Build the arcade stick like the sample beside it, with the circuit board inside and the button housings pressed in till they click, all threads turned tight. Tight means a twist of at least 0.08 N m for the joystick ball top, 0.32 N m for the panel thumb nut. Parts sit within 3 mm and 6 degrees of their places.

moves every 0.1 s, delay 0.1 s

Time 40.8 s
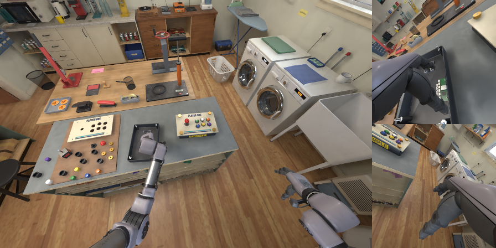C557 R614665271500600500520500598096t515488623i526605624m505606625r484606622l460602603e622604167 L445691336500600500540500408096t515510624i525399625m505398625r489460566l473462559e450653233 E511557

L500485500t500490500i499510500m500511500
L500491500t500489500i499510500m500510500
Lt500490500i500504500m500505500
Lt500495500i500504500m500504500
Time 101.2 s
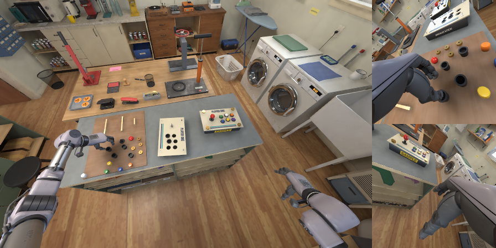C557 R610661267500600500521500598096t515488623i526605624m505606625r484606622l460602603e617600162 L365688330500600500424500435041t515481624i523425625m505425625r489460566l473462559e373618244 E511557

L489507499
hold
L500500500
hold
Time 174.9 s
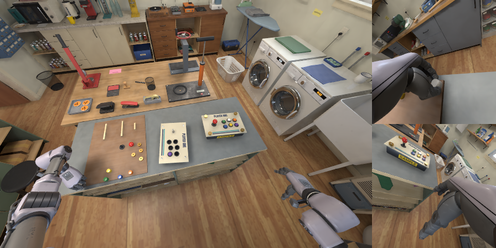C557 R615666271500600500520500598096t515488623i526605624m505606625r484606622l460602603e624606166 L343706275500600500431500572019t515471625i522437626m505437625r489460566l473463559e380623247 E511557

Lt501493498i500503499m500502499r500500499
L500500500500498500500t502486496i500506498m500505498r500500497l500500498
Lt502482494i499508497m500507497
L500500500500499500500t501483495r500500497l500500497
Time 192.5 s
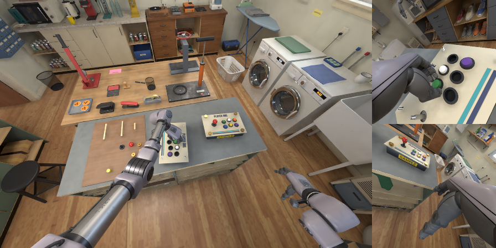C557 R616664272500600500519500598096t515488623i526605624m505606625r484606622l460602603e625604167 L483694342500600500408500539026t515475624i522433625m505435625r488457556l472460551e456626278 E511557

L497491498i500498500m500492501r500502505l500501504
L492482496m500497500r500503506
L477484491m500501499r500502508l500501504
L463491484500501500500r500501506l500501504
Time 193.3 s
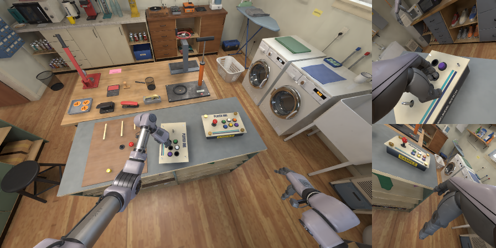C557 R615666271500600500520500598096t515488623i526605624m505606625r484606622l460602603e624606166 L461690331500600500409500541030t515476624i522431625m505431625r489460565l473462559e441640266 E511557

L451503478500502500500
L451503478
L451503479499502500500
L451503478
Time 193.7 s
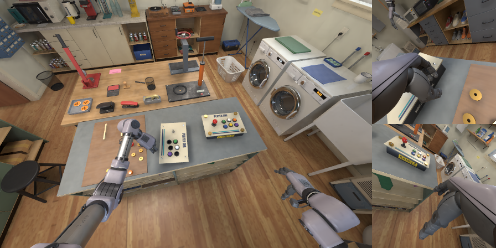C557 R615666271500600500520500598096t515488623i526605624m505606625r484606622l460602603e624606166 L440691322500600501410500543030t515476624i522431625m505431625r489460566l473463559e424644257 E511557

L451503479500501500500
L451503478500502500500
L452503479
L451503479500501500500
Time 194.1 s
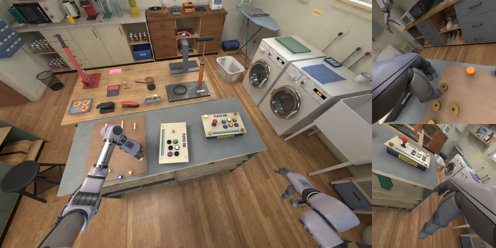C557 R615666271500600500520500598096t515488623i526605624m505606625r484606622l460602603e624606166 L417693312500600500411500545030t515476624i522431625m505431625r489460566l473463559e400640246 E511557

L451503479500501500500
L452503479500502500500
L451503478500502500500
L451503478500502500500
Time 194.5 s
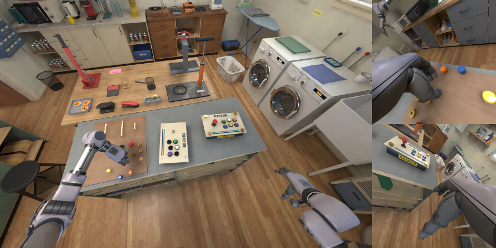C557 R615666271500600500520500598096t515488623i526605624m505606625r484606622l460602603e624606166 L399694304500600500412500547030t515476624i522431625m505431625r489460566l473463559e388634241 E511557

L454503480
L458504482500501500500
L468506486
L480509491499501500500
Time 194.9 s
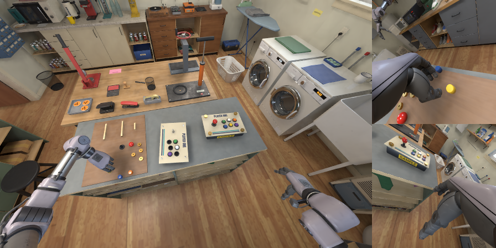C557 R615666271500600500520500598096t515488623i526605624m505606625r484606622l460602603e624606166 L379696295500600501413500549030t515476624i522431625m505431625r489460566l473463559e376624235 E511557

L491507495
hold
hold
hold
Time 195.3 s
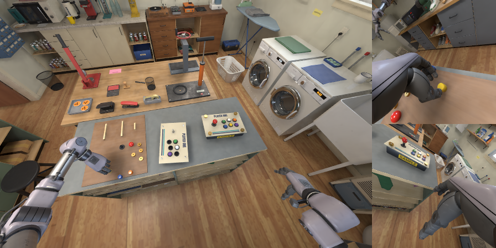C557 R615666271500600500520500598096t515488623i526605624m505606625r484606622l460602603e624606166 L377698294500600500413501549030t515476624i522431625m505431625r489460566l473463559e376625236 E511557

hold
hold
L501509500
L501517501
L502519500
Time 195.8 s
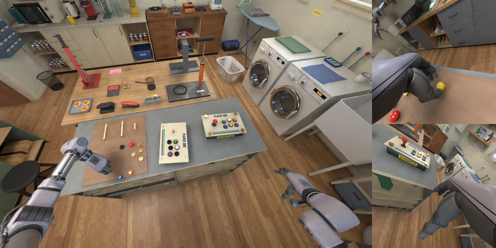C557 R616664272500600500519500598096t515488623i526605624m505606625r484606622l460602603e625604167 L378698295501600500413501549030t515476624i522431625m505431625r489460566l473463559e378624237 E511557

L500516500501500501500
L499511500
L500507500
L500503500
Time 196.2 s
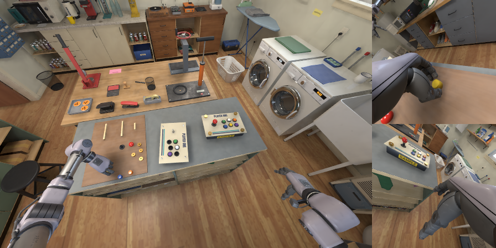C557 R615666271500600500520500598096t515488623i526605624m505606625r484606622l460602603e624606166 L377706294500600500413500549030t515476624i522431625m505431625r489460566l473463559e382629238 E511557

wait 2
Li500501500m500502500
L500500500500499500500t500496500i500504500m500505500
L500500500500498500500m500505500
Li500504500m500505500
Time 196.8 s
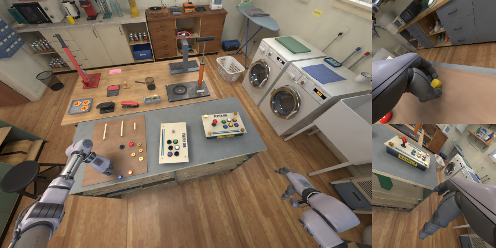C557 R615666271500600500520500598096t515488623i526605624m505606625r484606622l460602603e624606166 L377707294500600500412500548026t515474624i522433625m505434625r489460566l473463559e382630238 E511557

L500500500500499500500t500497501i500504500m500505500
L500500500500498500500t500497501i500504500m500505500
Lt500496500i500505500m500506500
L500500500500499500500t500501500i500503500m500500499
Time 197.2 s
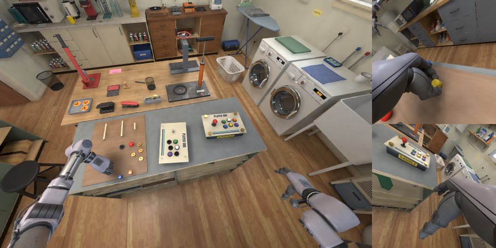C557 R615666271500600500520500598096t515488623i526605624m505606625r484606622l460602603e624606166 L377706294500600500411500546019t515472625i522437625m505439626r489460566l473463559e382629238 E511557

L500500500500498500500t501492498i500502499m500503498
Lt501485496i500504498m500506497r500500497l500500498
L500500500500499500500t501482495i500505498m500507497
L501499501500499500500t501487497m500506498r500500497l500500497
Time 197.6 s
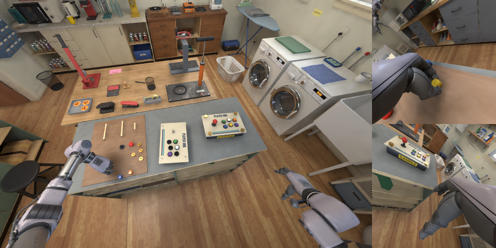C557 R615666271500600500520500598096t515488623i526605624m505606625r484606622l460602603e624606166 L377706294500600500410499544017t515470624i522438625m505439625r489460563l473463558e381629238 E511557

L503490501500498500500r500500497
L507481503m500507497l500500498
L521479508500497499500t501488496r500500497l500500498
L537484513500495499500t501487496i499507498r500499497l500500498
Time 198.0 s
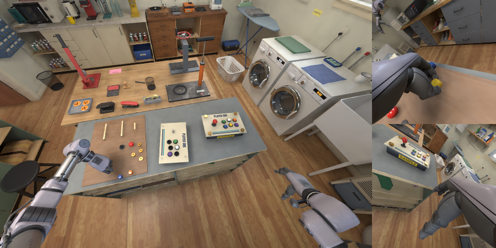C557 R615666271500600500520500598096t515488623i526605624m505606625r484606622l460602603e624606166 L381700296499600500409499542017t515470625i522438625m505439625r489460560l473463555e378627235 E511557

L547489516500494499500l500499498
L549493517500493500500t501485496m500508497r500499498l500499498
L550494518500493500500i499508498r500499498l500499498
L551494519500493499500l500499498
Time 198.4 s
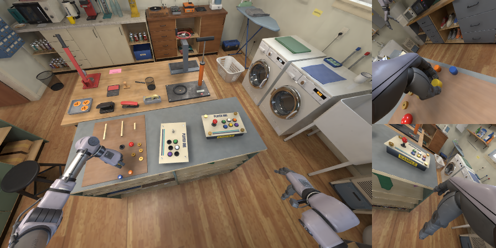C557 R615666271500600500520500598096t515488623i526605624m505606625r484606622l460602603e624606166 L399697302499600500406499534016t515470624i522438625m505439625r488459558l473462553e381630235 E511557

L549494518500493499500t501484495r500499499
L550494518500493500500
L550494518500494500500
L551494519500493499500t502484495r500499499l500499499
